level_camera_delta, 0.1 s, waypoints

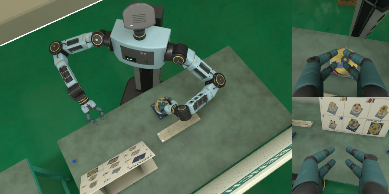R -306 1324 422, 50 64 -58, -76 0 -65, 26, tips 19 -21 131, 19 21 131, -19 21 131, -19 -21 131. L 83 1336 524, -46 72 52, 75 0 66, 12, tips 18 14 131, 19 -14 131, -19 -15 131, -19 14 131. Base. Camera 1463, -2 92 39, 100 2 0

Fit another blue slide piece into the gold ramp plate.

R500500500500500500499t500501500i500500500m500500500r500500500 L488506540502518502499t500501500i500500500m500504499r500497499 B500500499
